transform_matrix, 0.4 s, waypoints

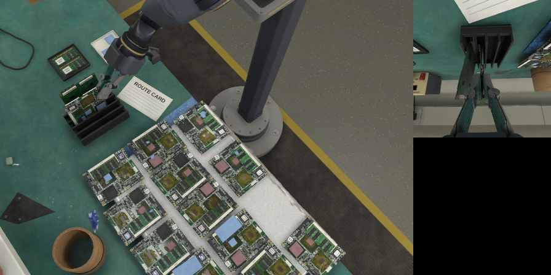R 543 -58 95, 73 -2 -69, 2 100 -1, 4. Camera 663 422 925, -27 -26 -93, -77 64 4
matrix: -0.686 0.023 0.728 0.543 0.008 1.000 -0.023 -0.058 -0.728 -0.010 -0.686 0.095; gripper: 0.004

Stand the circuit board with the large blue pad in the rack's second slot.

matrix: -0.686 0.022 0.727 0.543 0.008 1.000 -0.022 -0.058 -0.727 -0.009 -0.686 0.095; gripper: 0.016
